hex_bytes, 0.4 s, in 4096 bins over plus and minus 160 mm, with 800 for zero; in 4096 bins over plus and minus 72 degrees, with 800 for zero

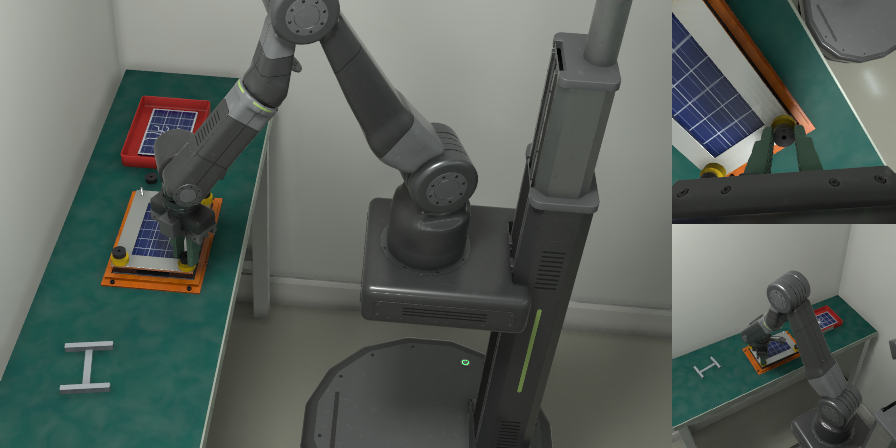R -217 1317 1341, 0 100 0, 82 0 -58, 23. Base. Camera 1376, 3 68 74, 100 -4 0

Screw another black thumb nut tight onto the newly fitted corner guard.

800800800803802995A74800800800
